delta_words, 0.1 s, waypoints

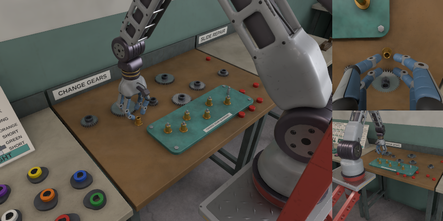R -116 560 699, -1 100 0, -75 -1 -66, 26, tips 18 -21 147, 18 21 147, -18 20 146, -18 -20 147. Base. Camera 608, 0 62 78, 100 0 0

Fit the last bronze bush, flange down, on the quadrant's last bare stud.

R right 1 down 22 away 1 tipaway 0 open 1t500500500i500500500m500499500r500500499 B500500500
